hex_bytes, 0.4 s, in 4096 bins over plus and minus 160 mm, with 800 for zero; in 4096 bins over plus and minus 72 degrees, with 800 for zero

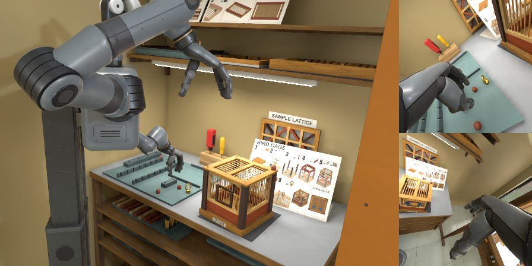R 21 147 876, 0 100 0, 98 0 21, 96, tips 17 -13 122, 29 106 123, 6 107 125, -18 107 121. L -87 625 1430, -1 100 -1, -62 -1 -78, 34, tips 17 -22 123, 26 -71 125, 6 -72 125, -13 -40 66. Camera 1588, 2 29 96, 100 -6 0

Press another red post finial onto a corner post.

8008008008008008000008008008008008008008008008008008008005BCA4FA408438097CAA5C800800800800800800800800800800800800
